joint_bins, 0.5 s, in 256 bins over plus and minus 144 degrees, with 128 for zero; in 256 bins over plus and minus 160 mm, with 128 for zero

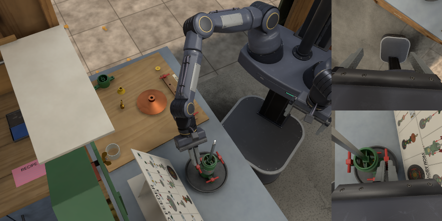R joints 16 67 33 60 -21 41 -58, 693 -74 123, 30 56 -77, 89 -46 1, 6. L joints -20 15 -3 102 -20 70 25, 413 162 301, 0 0 -100, 0 -100 0, 110. Torso joints 585. Base. Camera 1156 147 1306, -41 -33 -85, -62 78 0

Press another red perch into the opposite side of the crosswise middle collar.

128 129 128 128 128 128 128 0 128 128 128 128 128 128 128 255 128 128 128 128
